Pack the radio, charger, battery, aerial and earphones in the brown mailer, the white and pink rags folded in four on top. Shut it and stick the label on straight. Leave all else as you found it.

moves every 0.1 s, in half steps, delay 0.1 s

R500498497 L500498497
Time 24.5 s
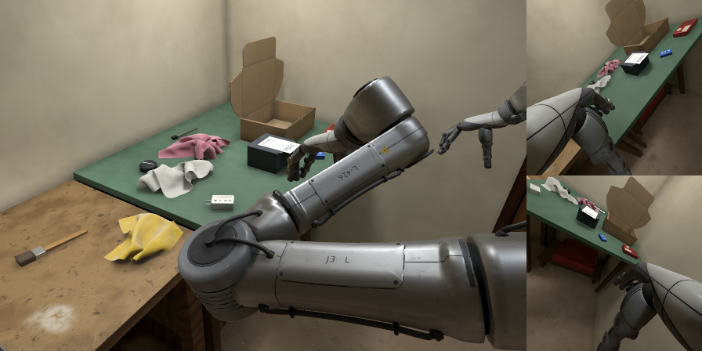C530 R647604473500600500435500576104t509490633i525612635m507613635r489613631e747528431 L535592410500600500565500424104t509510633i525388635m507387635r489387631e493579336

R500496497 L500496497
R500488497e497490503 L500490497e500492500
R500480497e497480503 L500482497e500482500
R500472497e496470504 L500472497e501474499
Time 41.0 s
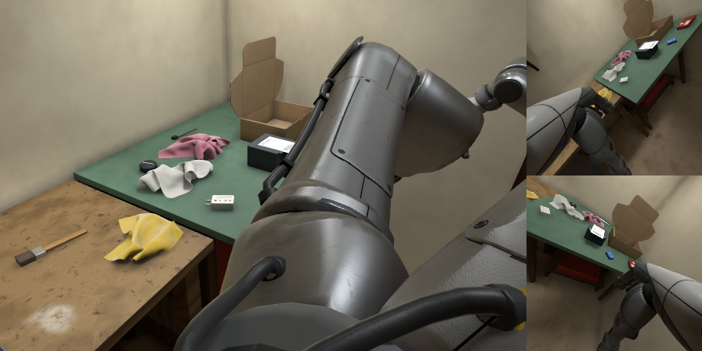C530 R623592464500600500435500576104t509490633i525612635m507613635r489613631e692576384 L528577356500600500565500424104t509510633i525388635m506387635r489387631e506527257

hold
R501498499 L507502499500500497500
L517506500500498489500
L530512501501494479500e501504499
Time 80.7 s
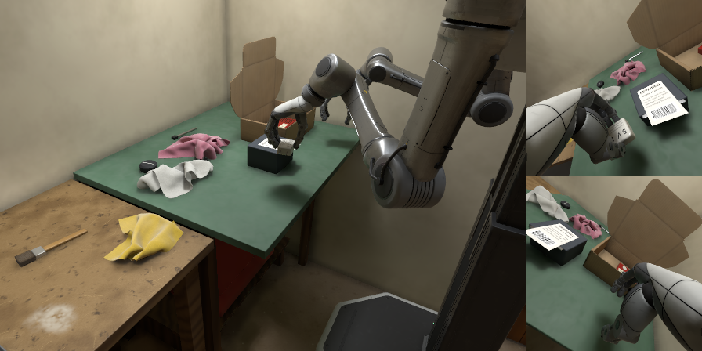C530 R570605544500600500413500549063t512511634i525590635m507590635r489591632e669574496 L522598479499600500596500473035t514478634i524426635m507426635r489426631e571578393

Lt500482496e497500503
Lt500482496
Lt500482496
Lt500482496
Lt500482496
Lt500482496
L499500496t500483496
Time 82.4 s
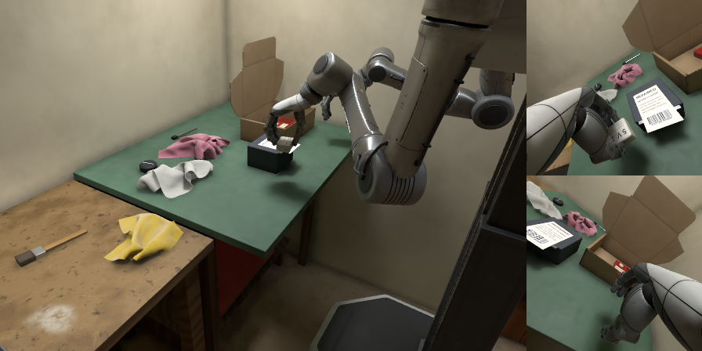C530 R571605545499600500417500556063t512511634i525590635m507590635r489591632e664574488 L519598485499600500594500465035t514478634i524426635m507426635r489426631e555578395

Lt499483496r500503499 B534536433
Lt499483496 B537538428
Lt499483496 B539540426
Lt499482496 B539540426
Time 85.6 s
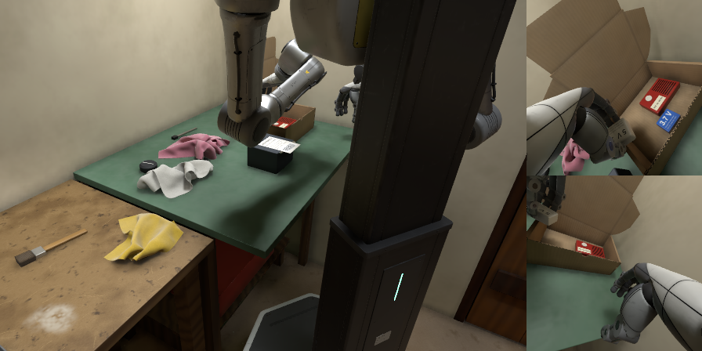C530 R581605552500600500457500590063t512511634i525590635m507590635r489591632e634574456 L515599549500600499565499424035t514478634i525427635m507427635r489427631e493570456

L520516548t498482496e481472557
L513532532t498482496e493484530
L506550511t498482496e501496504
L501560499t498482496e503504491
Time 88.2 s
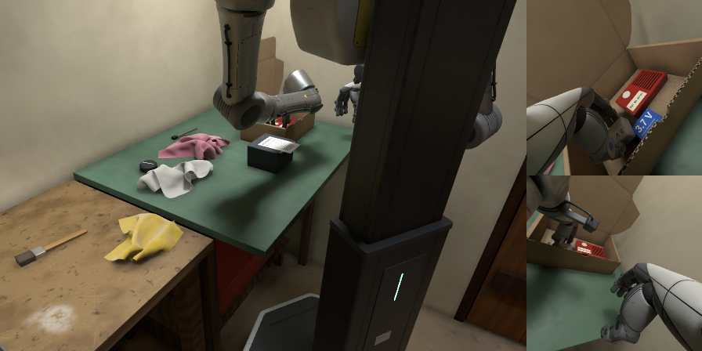C530 R581605552500600500457500590063t512511634i525590635m507590635r489591632e634574456 L519624558500600500565500424035t514478634i524427634m507426635r489429631e489567463

L493500493t498482496
L493500493t498482496
L494502494t498482496
L497506497t498482496
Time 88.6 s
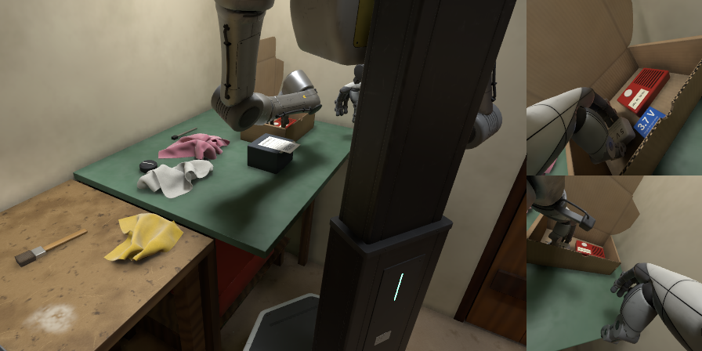C530 R581605552500600500457500590063t512511634i525590635m507590635r489591632e634574456 L518624557500600500565500424035t514478634i524427634m507426635r489429631e489567462

Lt498482496
Lt498482496m499506498r501499501
L499504499500500497500t498482496
Lt498482496
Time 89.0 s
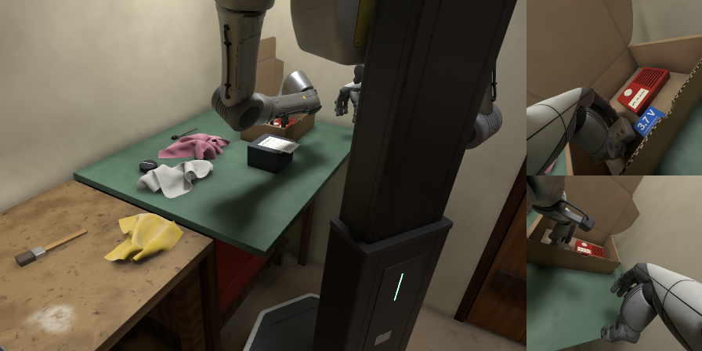C530 R581605552500600500457500590063t512511634i525590635m507590635r489591632e634574456 L518625557500600500565500424035t514478634i524427634m506427635r489428631e489567462

L499498499500500500500t498482496r500501500
Lt498482496r500503499
Lt498482496
L500498497t498482496
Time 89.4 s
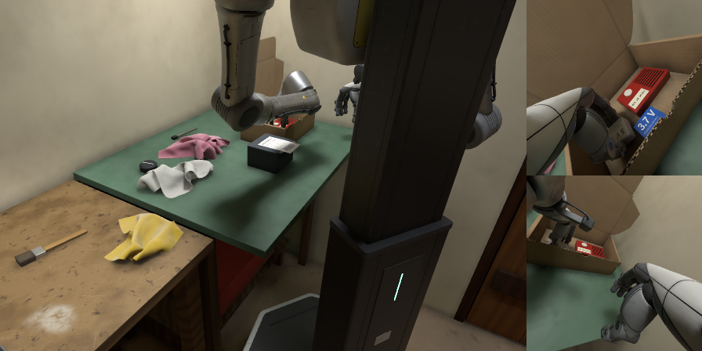C530 R581605552500600500457500590063t512511634i525590635m507590635r489591632e634574456 L518625557500600500565500424035t514478634i524427635m506427635r490427631e489567462

Lt498482496
Lt499491498i500504499m500503499r500501500
Lt500501500i500501500m500501500r500500501
Li500499500m500499500r500499500
hold
Lt500499500i500498500m500498500r500498499
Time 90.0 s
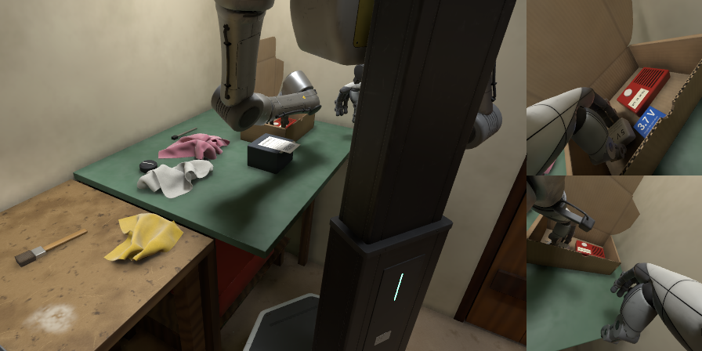C530 R581605552500600500457500590063t512511634i525590635m507590635r489591632e634574456 L518625557500600500565500424038t513480634i524426635m506426635r490426632e489567462

Lt500501500
Lt499504500i500495500m500495500r500495500
Li500494500m500493500r500492500
Lt500501500i500494501r499492500
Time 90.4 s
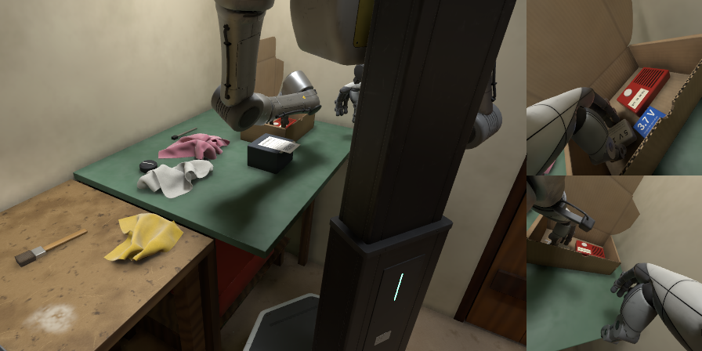C530 R581605552500600500457500590063t512511634i525590635m507590635r489591632e634574456 L518625557500600500565500424044t513482634i524422635m506422635r490423631e489567462

hold
Lm500498500
Lt500499500i500499500
hold
hold
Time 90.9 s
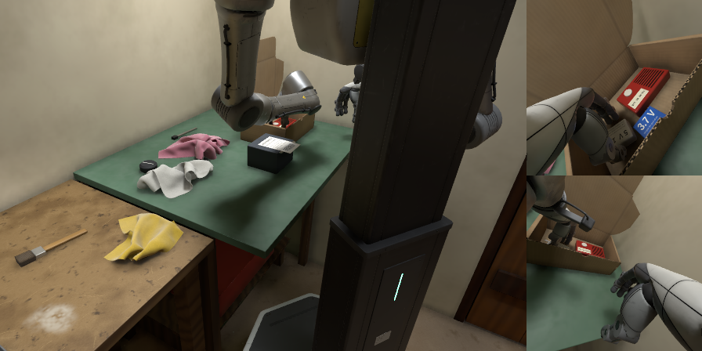C530 R581605552500600500457500590063t512511634i525590635m507590635r489591632e634574456 L518625557500600500565500424049t513482634i524417636m506417635r489416631e489567462

hold
L499486496t500501500i500498500m500499500r500499500
L499474496
L497456497
L496438499499500499500r500499500
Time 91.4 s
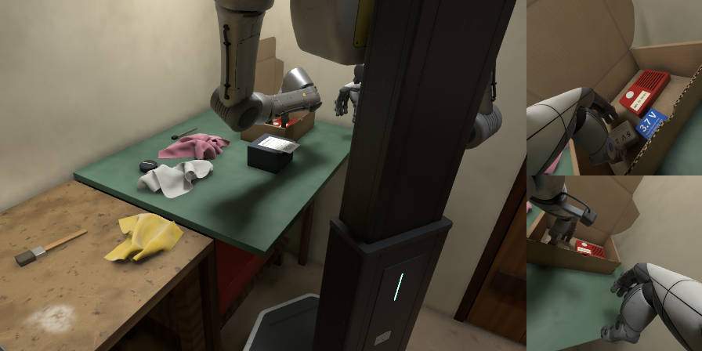C530 R581605552500600500457500590063t512511634i525590635m507590635r489591632e634574456 L518619557500600500565500424051t513483634i524415635m506416635r489415631e488567462

L497424500e489492511
L496418496500500500500e486492511
L483426478500504500500e475498495
L469444455500510500500e457506472
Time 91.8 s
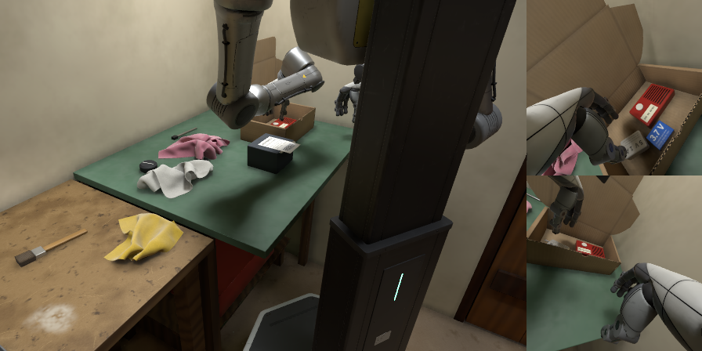C530 R581605552499600500457500590063t512511634i525590635m507590635r489591632e634574456 L517604557501600500564500423051t513483634i524415635m506416635r489415631e486566463

L459468437500514500500e444512451
L451488427499516501500e437514438
L449498424499516501500e434510430
L449500424497518500500
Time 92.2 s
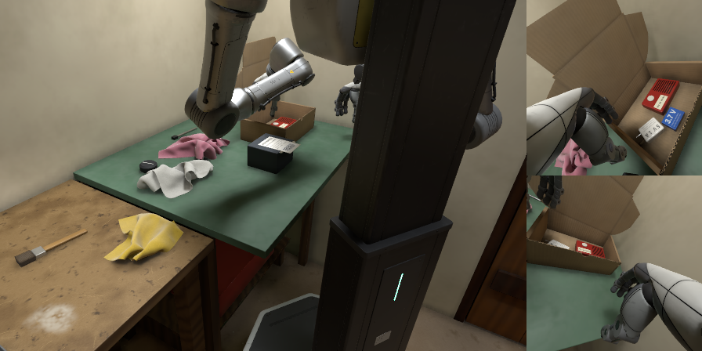C530 R581605552499600500457500590063t512511634i525590635m507590635r489591632e634574456 L506598541500600501555500416051t513483634i524415635m506416635r489415631e471569449

L450498425497518500500
L450498425500516500500
L447500425500516500500e432486421
L444500428500518500500e427476423
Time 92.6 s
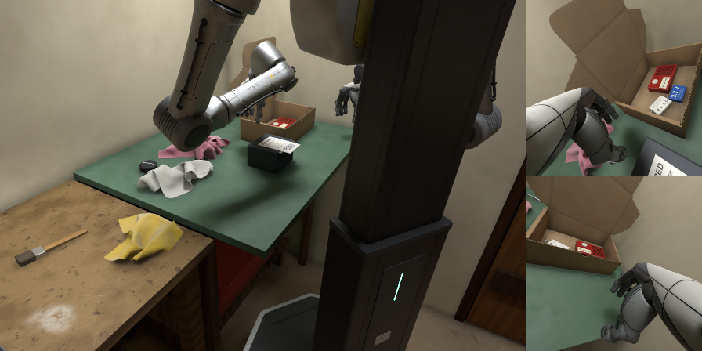C530 R581605552499600500457500590063t512511634i525590635m507590635r489591632e634574456 L495598525500600501543500410051t513483634i524415635m506416635r489415631e456568431

L440500435499518499500e429468424
L434502441499518499500e429460424
L430504448500520500500e426448427
L426504452500520500500e425438431
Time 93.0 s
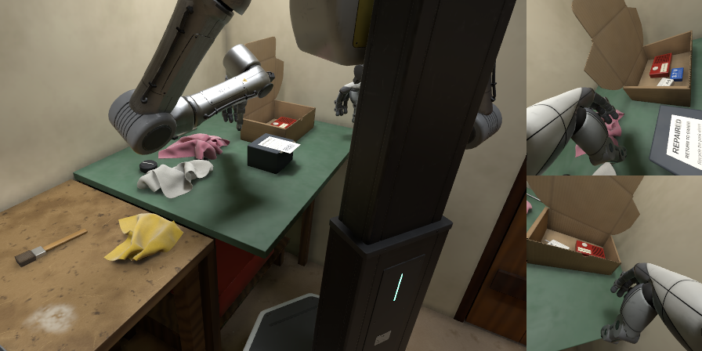C530 R581605552500600500457500590063t512511634i525590635m507590635r489591632e634574456 L481599512501600500529500404051t513483634i524415635m506416635r489415631e440559414

L422504460500520500500
L421506464500522500500
L421506464500522500500
L421506464500520500500
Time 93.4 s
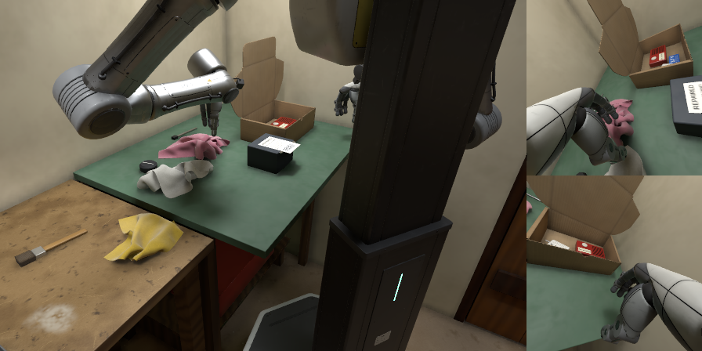C530 R581605552500600500457500590063t512511634i525590635m507590635r489591632e634574456 L463600504500600500513500401051t513483634i524415635m506416635r489415631e425543401

L419506465500520500500
L419506465500520500500
L421506464500520500500
L422506465500520500500
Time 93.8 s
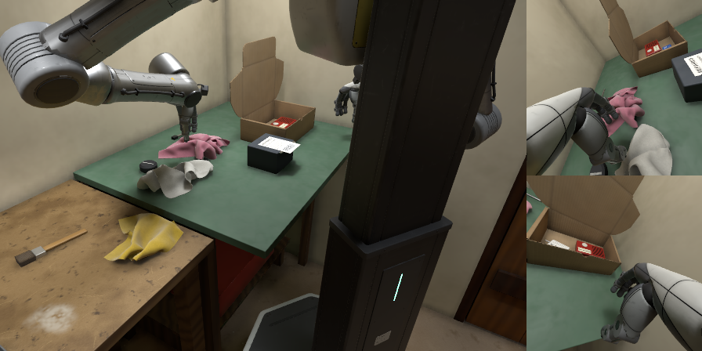C530 R581605552500600500457500590063t512511634i525590635m507590635r489591632e634574456 L445602497500600500497500400051t513483634i524415635m506416635r489415631e416525392

L429504469501518499500
L439502474501514499500
L456502479500510500500
L472502486499508501500
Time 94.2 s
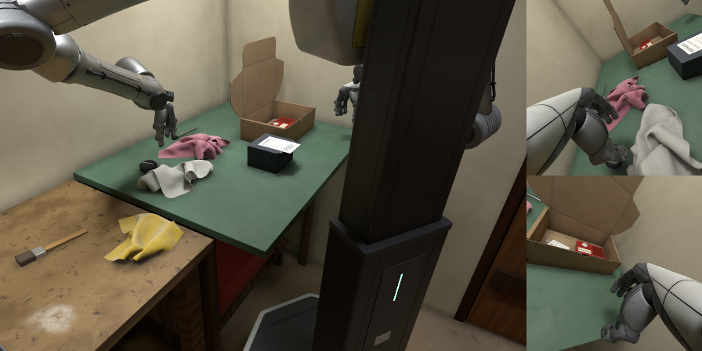C530 R581605552500600500457500590063t512511634i525590635m507590635r489591632e634574456 L432603491501600501486501401051t513483634i524415635m506416635r489415631e411514390

L486500492
hold
hold
hold
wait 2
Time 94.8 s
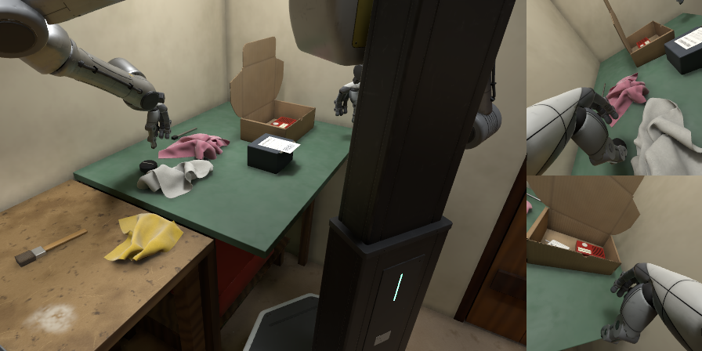C530 R581605552500600500457500590063t512511634i525590635m507590635r489591632e634574456 L429603490500600500484500401051t513483634i524415635m506416635r489415631e410509391

L506498500
L507498501
hold
hold
hold
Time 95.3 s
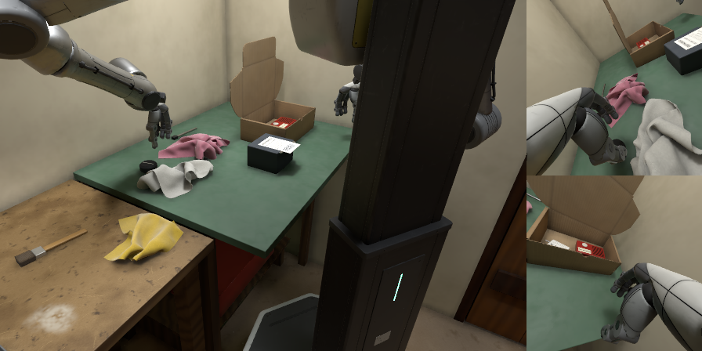C530 R581605552500600500457500590063t512511634i525590635m507590635r489591632e634574456 L430603490500600500484500401051t513483634i524415635m506416635r489415631e410510391

Le504508496
Le515528481
Le527548473
Le532556470
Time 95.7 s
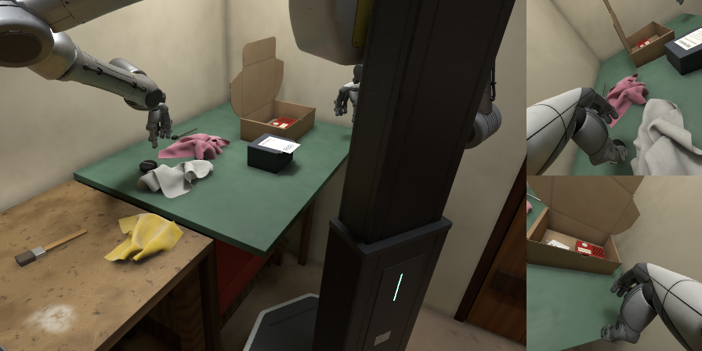C530 R581605552500600500457500590063t512511634i525590635m507590635r489591632e634574456 L430604490501600500484500401051t513483634i524415635m506416635r489415631e413515387

Le539562471
Le546570473
L503498500e554576477
Le562582483
